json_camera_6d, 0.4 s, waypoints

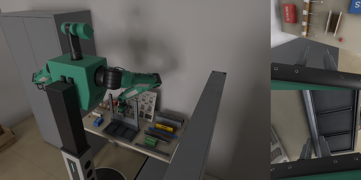R -110 250 1684, 3 88 48, -49 43 -76, 20. L -458 59 1845, 21 67 71, -46 71 -54, 36. Base. Camera 1149, -4 -88 -48
{"right": {"position": [-0.110, 0.250, 1.684], "rotation": [0.870, 0.209, -0.446, -0.491, 0.431, -0.757], "gripper": 0.020}, "left": {"position": [-0.458, 0.059, 1.845], "rotation": [0.863, 0.211, -0.458, -0.458, 0.709, -0.536], "gripper": 0.036}, "base": [0.000, 0.000, 0.000]}

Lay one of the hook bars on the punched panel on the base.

{"right": {"position": [-0.131, 0.130, 1.595], "rotation": [0.863, 0.163, -0.479, -0.500, 0.419, -0.758], "gripper": 0.020}, "left": {"position": [-0.458, 0.059, 1.845], "rotation": [0.863, 0.212, -0.458, -0.458, 0.710, -0.535], "gripper": 0.036}, "base": [0.000, 0.000, 0.000]}
